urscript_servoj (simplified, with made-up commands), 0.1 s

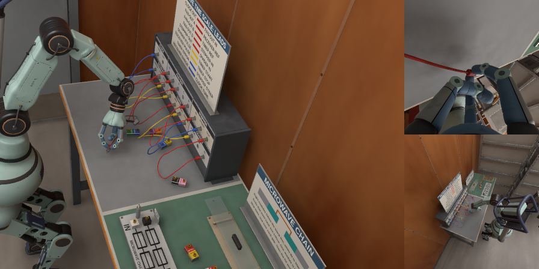R joints -2 13 120 -31 60 145, 311 -102 45, -28 -45 -85, -45 -72 53, 18, tips 0 28 102, 11 2 143, -10 1 142. Torso joints 218. Base. Camera -18 -1400 1418, 36 64 -68, 92 -36 16
servoj([-0.0287, 0.2194, 2.1024, -0.5421, 1.0462, 2.5342])
rq_move(223)
set_thumb([0.000, 0.028, 0.102])
set_index([0.011, 0.002, 0.143])
set_middle([-0.010, 0.001, 0.142])
set_torso([0.218])
set_base([0.000, 0.000, 0.0000])

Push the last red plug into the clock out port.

servoj([-0.0570, 0.1138, 2.1236, -0.5294, 1.0257, 2.4006])
rq_move(229)
set_thumb([0.000, 0.028, 0.103])
set_index([-0.008, 0.000, 0.132])
set_middle([0.010, -0.001, 0.131])
